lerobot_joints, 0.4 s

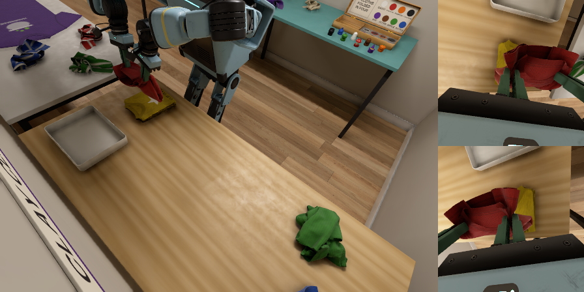R joints 106 32 -90 118 -96 78 -95, 411 -59 245, 13 21 -97, 3 -98 -21, 8. L joints 131 29 -118 119 96 -54 85, 406 66 247, 13 -21 -97, -3 -98 21, 7. Torso joints 483. Base. Camera 813 811 844, -50 -38 -78, -70 71 10
{"right_j1.pos": 105.7, "right_j2.pos": 32.5, "right_j3.pos": -89.7, "right_j4.pos": 117.6, "right_j5.pos": -96.1, "right_j6.pos": 77.7, "right_j7.pos": -95.4, "right_grip.pos": 7, "left_j1.pos": 131.1, "left_j2.pos": 28.9, "left_j3.pos": -117.9, "left_j4.pos": 119.5, "left_j5.pos": 96.1, "left_j6.pos": -53.8, "left_j7.pos": 85.0, "left_grip.pos": 6, "t1.pos": 483.2, "forward.pos": 0.0, "left.pos": 0.0, "turn_left.pos": 0.0}

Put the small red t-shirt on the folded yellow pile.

{"right_j1.pos": 105.8, "right_j2.pos": 32.4, "right_j3.pos": -89.7, "right_j4.pos": 117.6, "right_j5.pos": -96.1, "right_j6.pos": 77.7, "right_j7.pos": -95.4, "right_grip.pos": 7, "left_j1.pos": 131.1, "left_j2.pos": 29.0, "left_j3.pos": -118.0, "left_j4.pos": 119.5, "left_j5.pos": 96.2, "left_j6.pos": -53.9, "left_j7.pos": 85.0, "left_grip.pos": 7, "t1.pos": 483.2, "forward.pos": 3.5, "left.pos": -13.1, "turn_left.pos": 0.8}
